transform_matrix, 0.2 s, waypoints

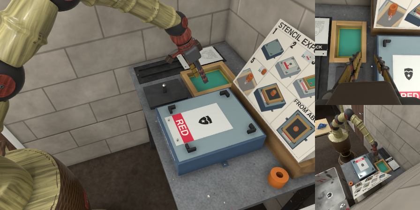R 786 265 155, 38 -6 -92, -2 -100 5, 46. Base. Camera 400 -399 800, 18 66 -73, 93 -35 -9
matrix: 0.925 -0.016 0.380 0.786 0.006 -0.998 -0.056 0.265 0.380 0.054 -0.923 0.155; gripper: 0.046
base: 0.000 0.000 0.000

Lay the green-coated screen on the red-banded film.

matrix: 0.929 -0.055 0.367 0.809 -0.049 -0.998 -0.026 0.271 0.368 0.006 -0.930 0.119
